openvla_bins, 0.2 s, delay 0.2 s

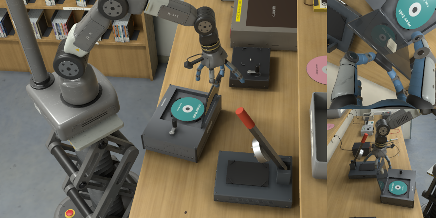R 182 -97 1650, 26 72 64, 37 -68 63, 37, tips 0 -25 121, 75 0 122, 0 26 122, -79 0 121. Camera 1364, -9 -70 -71

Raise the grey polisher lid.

127 127 127 128 128 128 97 128 122 128 130 128 127 128 134 128 126 128 127
